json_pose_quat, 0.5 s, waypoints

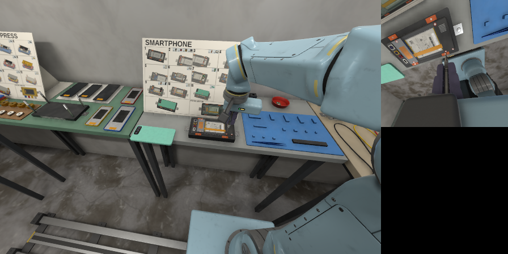R 384 116 99, 1 -1 -100, -14 -99 1, 7. Base. Head 8 46. Camera 19 196 426, 69 10 -72, 14 -99 0
{"arm": {"position": [0.384, 0.116, 0.099], "rotation": [0.005, 0.998, -0.070, 0.006], "gripper": 0.007}, "base": [0.000, 0.000, 0.000], "head": [0.141, 0.802]}

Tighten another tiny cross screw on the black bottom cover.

{"arm": {"position": [0.388, 0.114, 0.094], "rotation": [0.006, 0.845, -0.534, 0.005], "gripper": 0.000}}
